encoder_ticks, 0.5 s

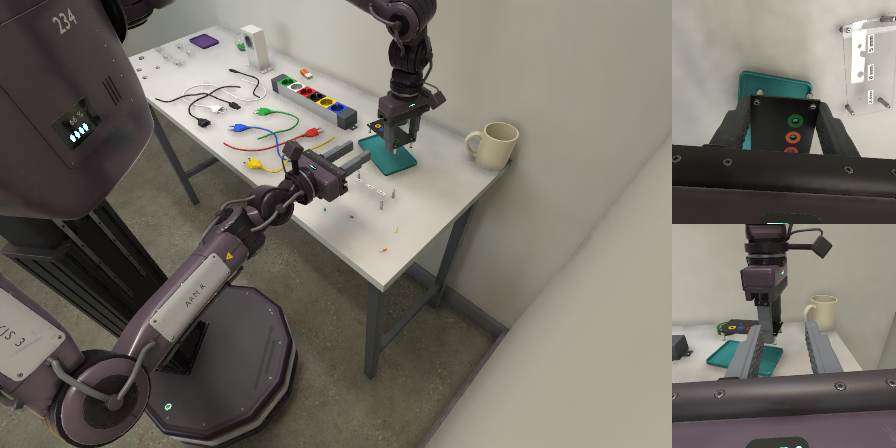R joints 28 18 -80 98 26 -11 -156, 467 195 971, 66 75 0, 75 -66 8, 40. L joints 96 46 -115 73 -70 11 67, 560 339 895, 1 -2 -100, -79 -61 0, 59. Torso joints 750. Camera 523 -361 1416, -12 63 -77, 99 13 -5
2364,2249,1138,3165,2347,1928,272,40,3145,2566,735,2883,1250,2168,2805,59,750

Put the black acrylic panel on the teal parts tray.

2363,2249,1138,3163,2348,1931,272,40,3111,2571,679,2847,1314,2173,2713,49,752
